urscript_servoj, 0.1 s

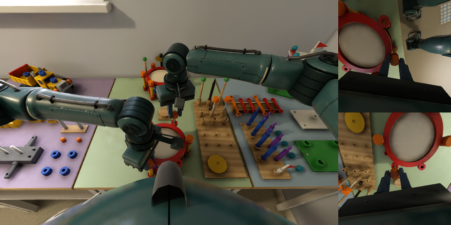R joints 85 16 -91 88 85 -88 -126, 463 -21 145, 0 -1 -100, -31 95 -1, 24. L joints 78 29 -94 127 76 -88 164, 299 63 114, 0 0 -100, -91 41 0, 24. Torso joints 367. Base. Head 0 48. Camera 108 0 545, 67 0 -74, 0 -100 0
servoj([1.4793, 0.2868, -1.5805, 1.5389, 1.4852, -1.5427, -2.1994]) # right
rq_move(198) # right
servoj([1.3578, 0.5100, -1.6385, 2.2167, 1.3192, -1.5427, 2.8645]) # left
rq_move(198) # left
set_torso([0.367])
set_base([0.000, 0.000, 0.0000])
set_head([-0.0002, 0.8382])

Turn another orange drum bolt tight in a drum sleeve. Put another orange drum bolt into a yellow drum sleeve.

servoj([1.4457, 0.2837, -1.6249, 1.5314, 1.4460, -1.4846, -2.2577]) # right
rq_move(218) # right
servoj([1.3541, 0.5099, -1.6426, 2.2150, 1.3127, -1.5395, 2.8637]) # left
rq_move(221) # left
set_torso([0.370])
